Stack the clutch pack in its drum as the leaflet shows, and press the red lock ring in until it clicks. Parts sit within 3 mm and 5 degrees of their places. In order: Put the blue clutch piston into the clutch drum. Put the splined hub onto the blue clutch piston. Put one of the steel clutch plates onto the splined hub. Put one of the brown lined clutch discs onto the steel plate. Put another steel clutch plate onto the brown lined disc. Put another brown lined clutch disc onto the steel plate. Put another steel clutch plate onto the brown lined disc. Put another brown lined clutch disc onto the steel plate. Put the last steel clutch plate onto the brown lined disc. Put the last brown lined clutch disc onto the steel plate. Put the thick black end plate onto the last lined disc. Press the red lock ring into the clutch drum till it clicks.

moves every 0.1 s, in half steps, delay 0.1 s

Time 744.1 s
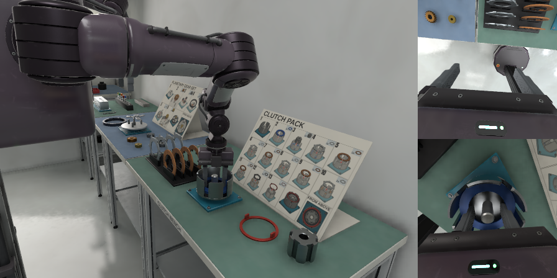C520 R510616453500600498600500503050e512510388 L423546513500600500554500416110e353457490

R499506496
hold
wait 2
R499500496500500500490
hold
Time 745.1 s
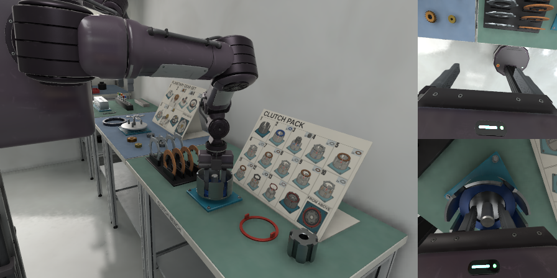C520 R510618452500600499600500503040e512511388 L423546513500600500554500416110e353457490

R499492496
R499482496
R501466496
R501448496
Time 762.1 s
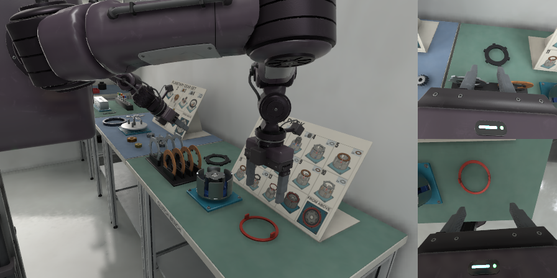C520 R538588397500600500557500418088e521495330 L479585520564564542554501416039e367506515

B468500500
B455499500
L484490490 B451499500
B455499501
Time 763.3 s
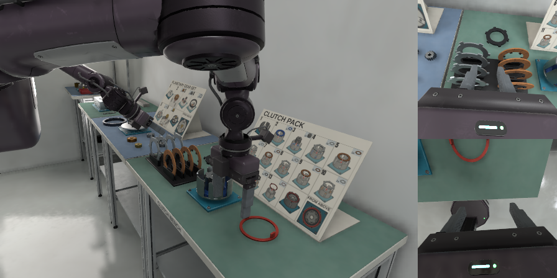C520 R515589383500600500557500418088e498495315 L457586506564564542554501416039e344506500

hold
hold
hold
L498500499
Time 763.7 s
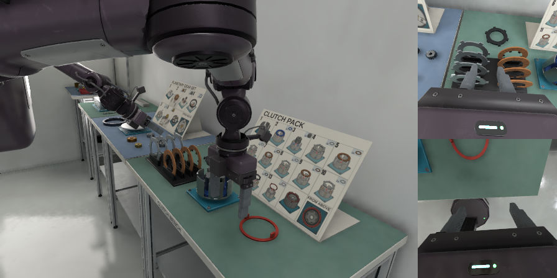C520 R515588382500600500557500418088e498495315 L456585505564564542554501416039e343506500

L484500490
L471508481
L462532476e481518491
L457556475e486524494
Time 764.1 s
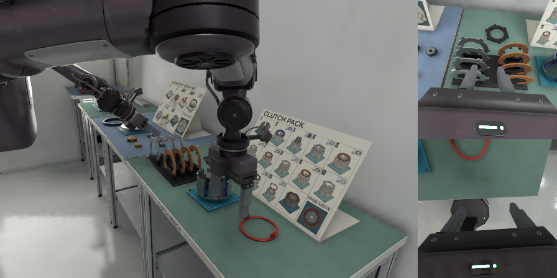C520 R515588382500600500557500418088e498495314 L452587503564564542554501416039e341507499

L468568483
L487566491
L499548498
L504524501e513518502
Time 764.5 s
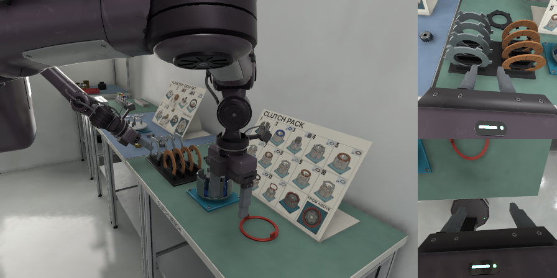C520 R515588382500600500557500418088e498495315 L447602500564564542554501416039e342512499

L502508499e502512499
L498500499e504504501
Le505496503
hold
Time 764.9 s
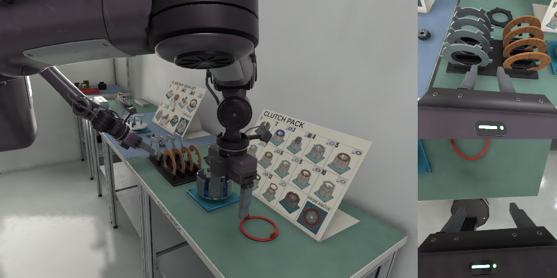C520 R515588382500600500557500418088e498495314 L448604501564564542554501416039e343514499

hold
L502504501
L507510504
L513516509498502501500
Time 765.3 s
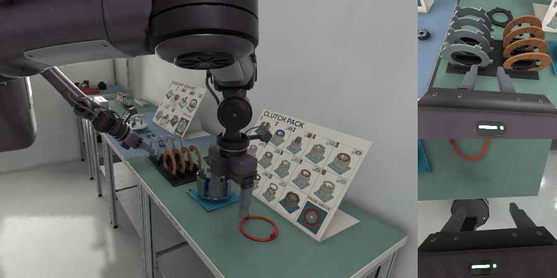C520 R515588382500600500557500418088e498495315 L448605501564564542554501416039e344514499

L519520513
L521522515
L520522511
L514516506
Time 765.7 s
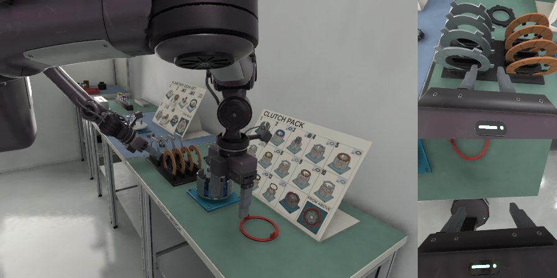C520 R515588382500600500557500418088e498495315 L453609504565565541553500415039e349516501

L507508504
hold
hold
hold
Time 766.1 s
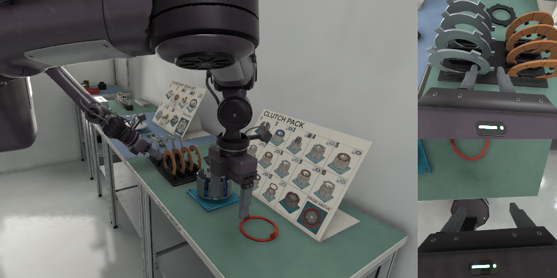C520 R515588382500600500557500418088e498495314 L455611505565565541553500415039e352517501

hold
L500498500499500498461
hold
L498500499
hold
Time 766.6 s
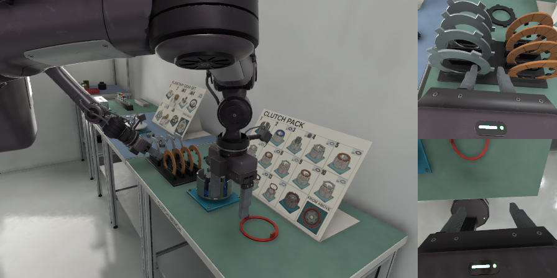C520 R515588382500600500557500418088e498495314 L455611505565564540553499415039e352517501

hold
hold
L499498498
L499490498
L497476497
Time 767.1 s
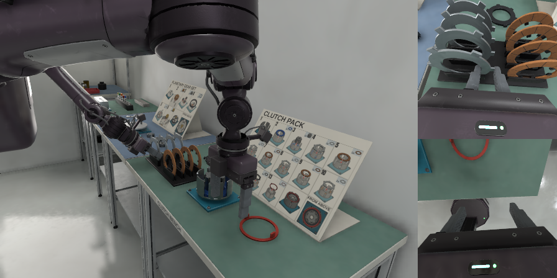C520 R515588382500600500557500418088e498495314 L455611505565564540553500415025e352517501

L494456495505504503500
L492438494512512507500
L488424487524526516500
L488418481536542523500
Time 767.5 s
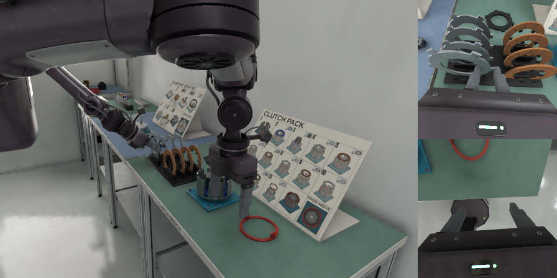C520 R515588382500600500557500418088e498495314 L454603505565564540550504413025e347514500

L497430476549556531500
L508446472557566537500
L526464469562572540500e526486511
L542478467562572540500e556488519
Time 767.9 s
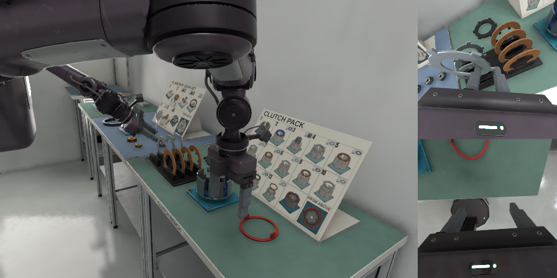C520 R514588382500600500557500418088e498495314 L453588500566566536507543410025e339510498

L557486460562572540500e584486523
L567492451562572540500e609482522
L575496444561572538500e627478514
L584500437561572538500e646474500
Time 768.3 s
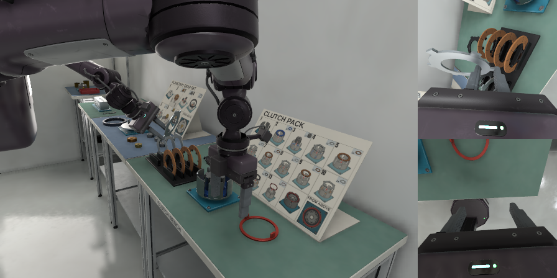C520 R515588383500600500557500418088e498494315 L466585491564570531447570453025e356506503

L586502437561570538500
L584504437561570538500
L580512441559570537500
L575522444556566535500e632484440
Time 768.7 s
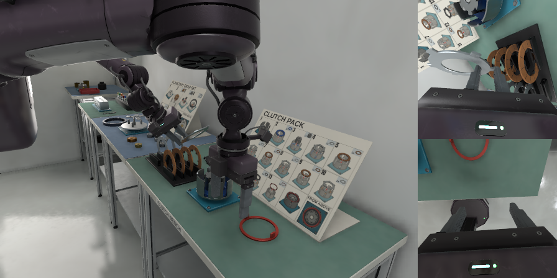C520 R515588382500600500557500418088e498495314 L485586478560574531420555524025e388500499

L566534449553562532500e617490432
L558540458547556530500e598496429
L543538468534542521500
L527530477523528514500
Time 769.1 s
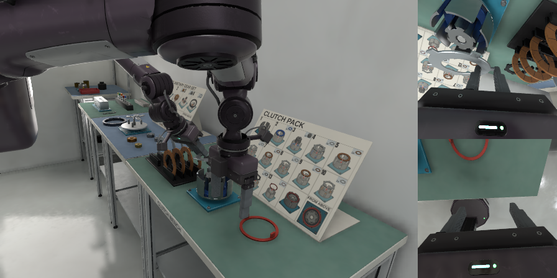C520 R515588382500600500557500418088e498495314 L501594467555576535436513575025e414498484

L509520489512516507500
L499512498
L496504501
hold
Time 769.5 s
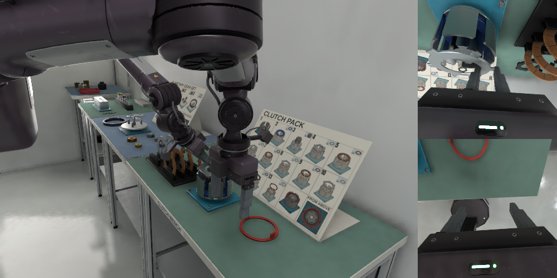C520 R515588382500600500557500418088e498495314 L505599464555576536447499585025e420499478

hold
hold
hold
hold
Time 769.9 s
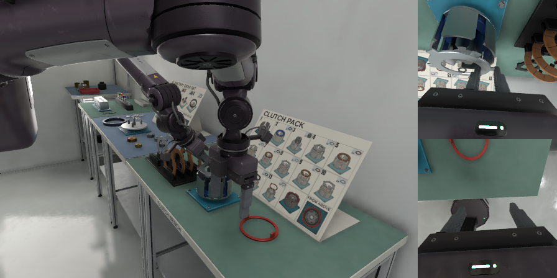C520 R515588382500600500557500418088e498495314 L505600464555576535446499584025e420500478

L494496502
hold
hold
hold
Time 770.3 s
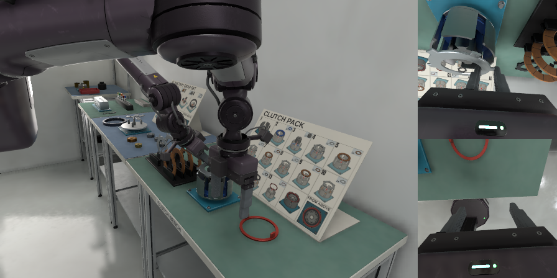C520 R515588382500600500557500418088e498495314 L505599464555576535446499584025e420499479

L496502501
L496506501
L496510501500498500500
L497512503501498502500
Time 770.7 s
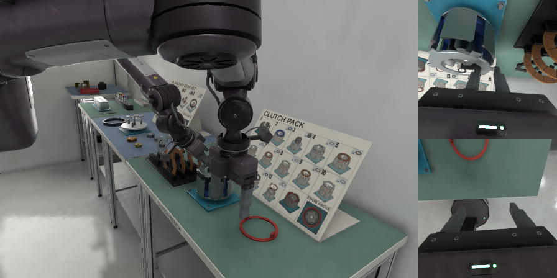C520 R515588382500600500557500418088e498495314 L505601464555576536446499584025e420500479

L496510501
L496506499
hold
hold
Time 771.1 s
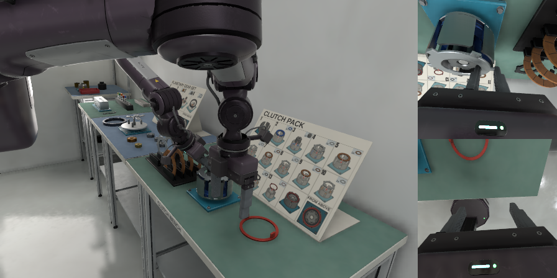C520 R515588382500600500557500418088e498495314 L505603464554576536446498584025e421502478

hold
L498498501500500500512
hold
hold
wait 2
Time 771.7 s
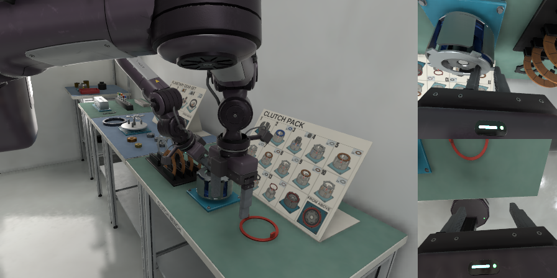C520 R515588382500600500557500418088e498495314 L505603465554576536446498584032e421502478

hold
hold
hold
L494490502494492493500
L488480502484482490503
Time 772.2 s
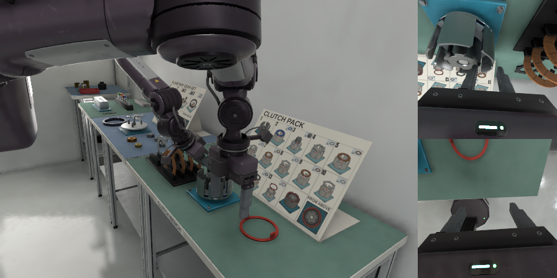C520 R515588382500600500557500418088e498495314 L505603464554576536446498584037e421502478

L478470502471468481500
L470462503460452472500
L457464504450440467500e445516548
L447468505443434463500e431520550
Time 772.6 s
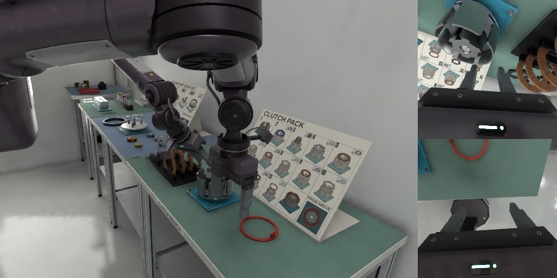C520 R515588382500600500557500418088e498495314 L501597465556576534428523566040e414503485

L442476507440430461500
L436484509440428460500
L429492509440428460500
L428496509440428460500e411534529
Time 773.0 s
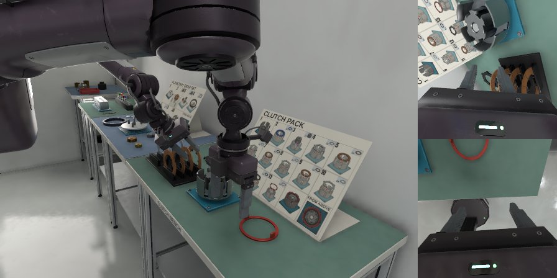C520 R515588382500600500557500418088e498495314 L488592466561573531422563503040e396509496

L431500508440428460500e415530521
L438504508440430460500e417530510
L446512508440430460500e426530505
L456518507440430460500e441528499
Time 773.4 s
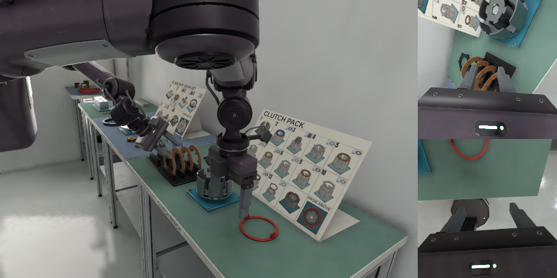C520 R515588382500600500557500418088e498495314 L473592469565569533461567436040e376516501

L468528505440430461500e461530497
L479536508443432463500e481532493
L493544511448438465500e497536490
L503546510455446469500e509538489
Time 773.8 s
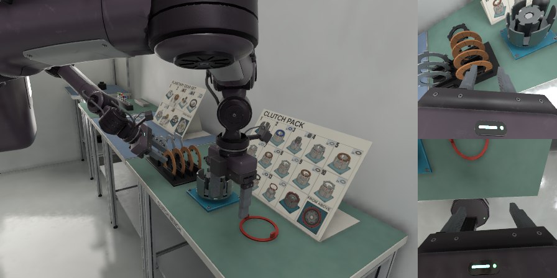C520 R515588382500600500557500418088e498495314 L466598471565566538522531408040e366523501

L506536507468462478500
L503524503481478487500
L500510500491490492500
hold
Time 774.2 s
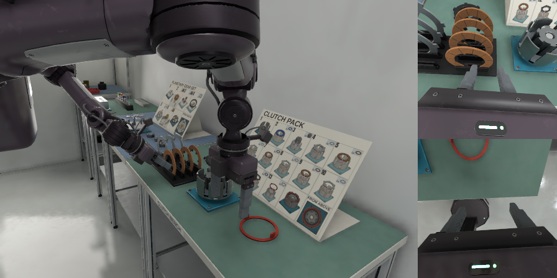C520 R515588382500600500557500418088e498495315 L467606473564565541553501415040e368530499

L498498499
hold
hold
L502502501
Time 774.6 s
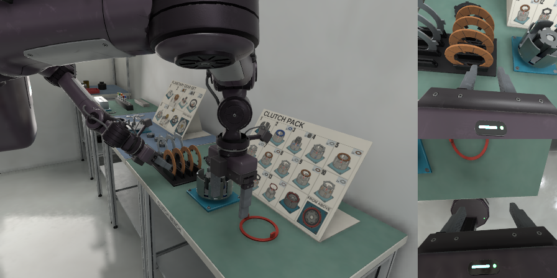C520 R515588382500600500557500418088e498495314 L467607473565564541554500416040e368530499

L506506505
L511512507
L516516510
L516518512
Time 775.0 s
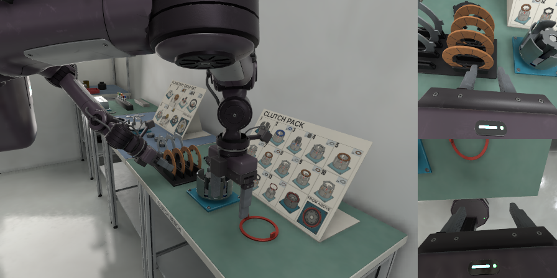C520 R515588382500600500557500418088e498495315 L470609474565564541554500416040e369531498

L514516511
L510512505
L506506505
hold
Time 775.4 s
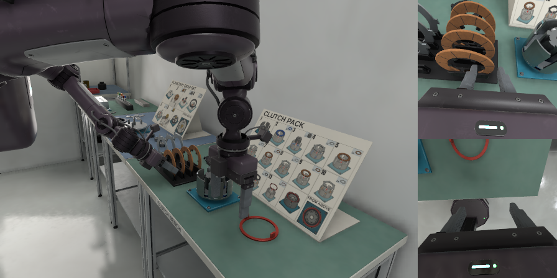C520 R515588382500600500557500418088e498495314 L473612476565564541554500416040e371533498

hold
hold
L498500499500500500460
hold
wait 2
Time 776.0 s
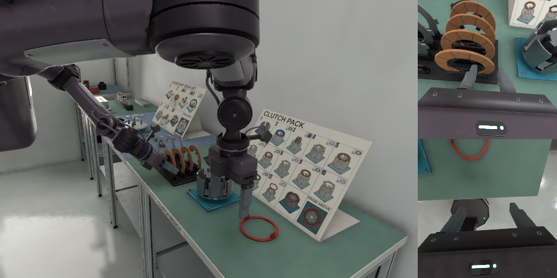C520 R515588382500600500557500418088e498495314 L473612476565564541554500416038e372533497

hold
hold
L498492499
L498484499
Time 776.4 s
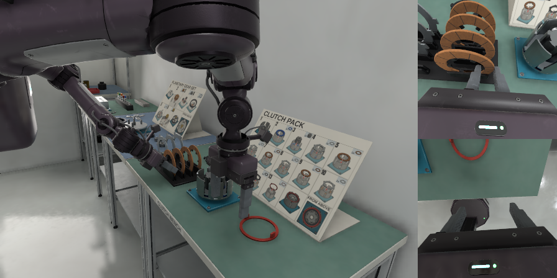C520 R515588382500600500557500418088e498495314 L473612476565565541554500416024e372533497

L498470499502502501500
L493450498507506504500e488480510
L489434493516518510500e484472511
L486424488526532517500e481466512
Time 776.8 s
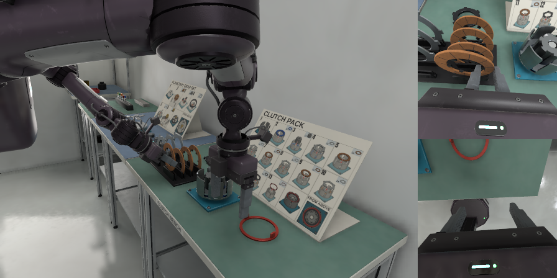C520 R515588382500600500557500418088e498495314 L473604476565564541550504414024e369530499

L487426485539546526500
L493438483551560533500
L504454486559568537500
L517470489560570540500e542468506
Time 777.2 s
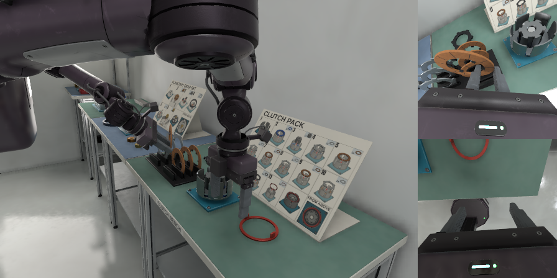C520 R515588382500600500557500418088e498495314 L471589473567565536509541409024e366523501

L530482489560570540500e557472502
L538490489561570538500e564472498
L544496485561570538500e575470492
L549496483560570539500e583470484
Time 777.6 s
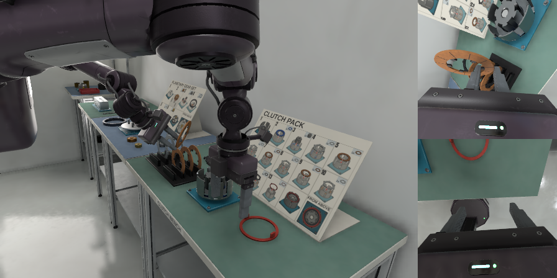C520 R515588382500600500557500418088e498495315 L478586470565569532450570449024e377516501

L556500483560570539500e587466478
L556504483561570538500
L554508484561570538500
L552516485560570539500
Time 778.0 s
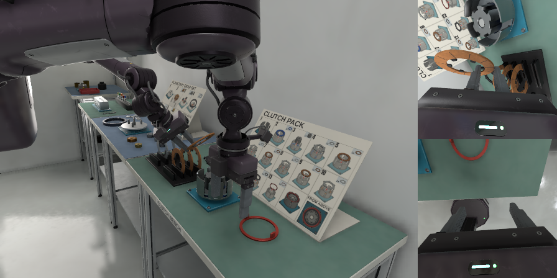C520 R515588382500600500557500418088e498494314 L491587467560573531420558519024e395508497

L550524487557568537500
L545536489554564534500e576480448
L536538489546554528500
L525534493533540519500
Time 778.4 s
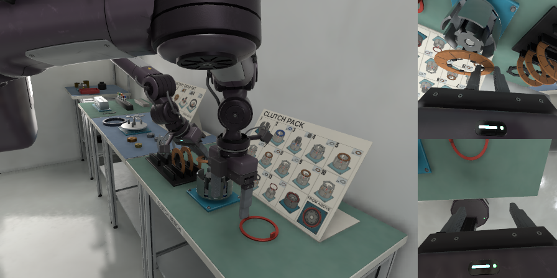C520 R515588382500600500557500418088e498495314 L503594464556576534435515574024e413503486

L511526497519524513500
L501516498508510506500
L496506501
hold
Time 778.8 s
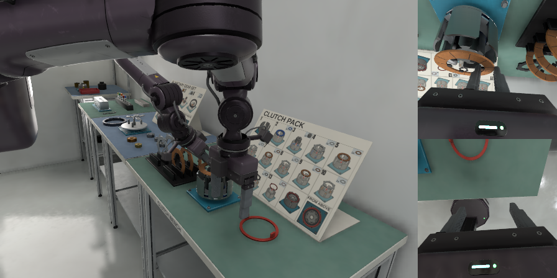C520 R515588382500600500557500418088e498495314 L506599463555576535446499584024e419503480

L498498501499500498500
L498498499
hold
L498500499
L498502499
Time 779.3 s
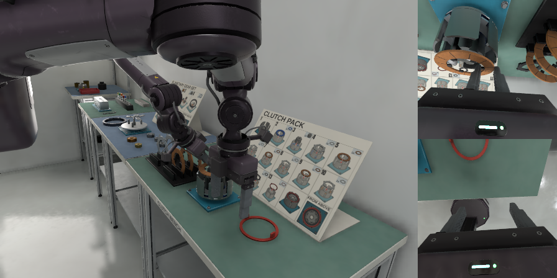C520 R515588382500600500557500418088e498495314 L506600463555575535446500584024e419503480

L496508499500498500500
L496512501
L498512501
L498508501
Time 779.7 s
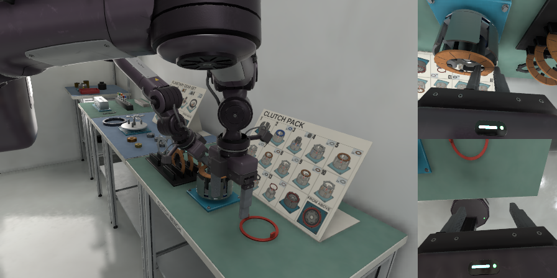C520 R515588382500600500557500418088e498495314 L506602463555576536446499584024e420505479

L496504499
hold
hold
hold
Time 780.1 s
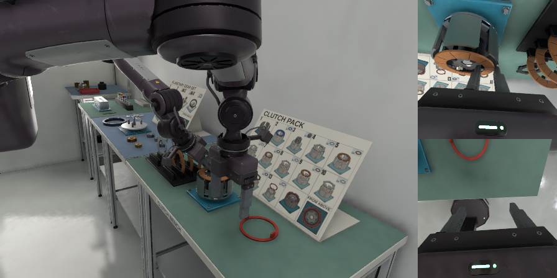C520 R515588382500600500557500418088e498495314 L506603463555576536446499584024e420506479

L498498501502498499513
hold
hold
hold
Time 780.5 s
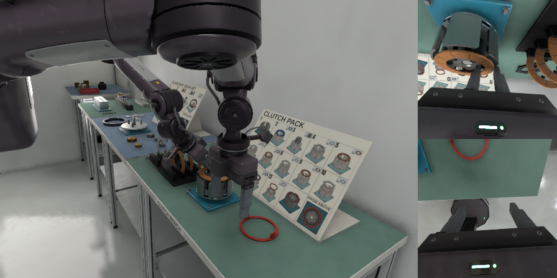C520 R515588382500600500557500418088e498495314 L506603463554575537445499583031e421506478

L496498501
hold
hold
hold
L492490502493494496503
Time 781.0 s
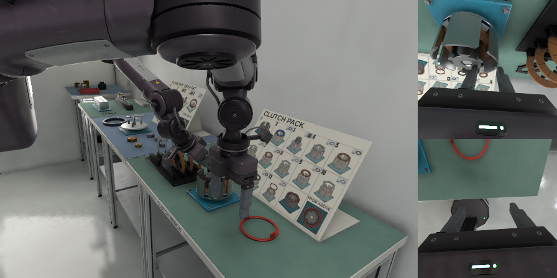C520 R515588382500600500557500418088e498495314 L506603463555575537445499583037e421506478

L486478508484484490500
L474464518471466479500
L461456528458452473500e440498551
L445452539450442467500
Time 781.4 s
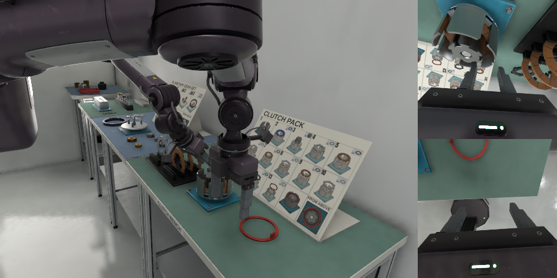C520 R515588382500600500557500418088e498495314 L503599465556575535434514574040e415506484

L433450549445434462500
L423460556440430461500
L417470564440430460500
L410482569440430460500e357516532
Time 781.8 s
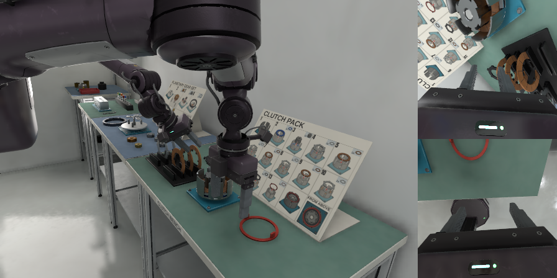C520 R515588382500600500557500418088e498495314 L490589475560573532420556521040e392507498

L408492569440430461500e360512519
L411502566440432461500e368512500
L418512562442432461500
L429522555442430461500
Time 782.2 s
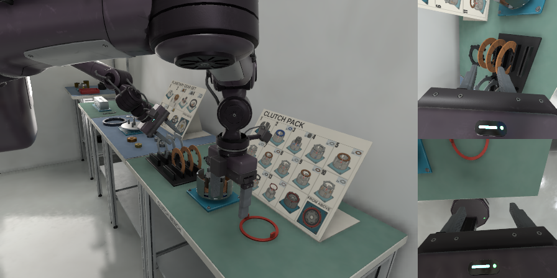C520 R515588382500600500557500418088e498495314 L470587491564570532448570452040e360510503

L441532547440430461500
L459544537440430460500
L474552531442430459500
L486552523447436464500
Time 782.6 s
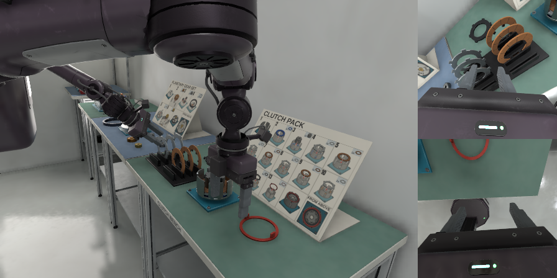C520 R514588382500600500557500418088e498495314 L457594502566566536506543410040e344513500

L498546515453446470500
L505536509466462479500e529514506
L503522503481478487500
L502508499492490494500
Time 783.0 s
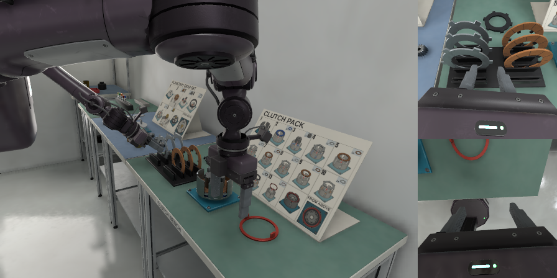C520 R515588382500600500557500418088e498495315 L456605506565565540550505413040e347517500

hold
hold
hold
hold
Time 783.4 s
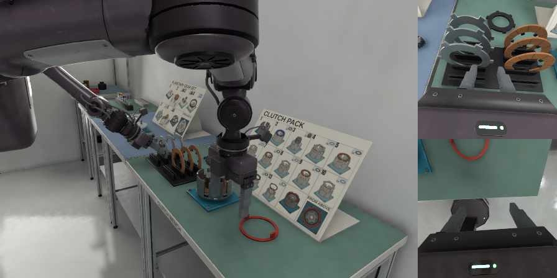C520 R515588382500600500557500418088e498495314 L456606507564564541554500416040e348518500

hold
L499498498
hold
L499498498
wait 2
L502502499
L507506502
L512510507
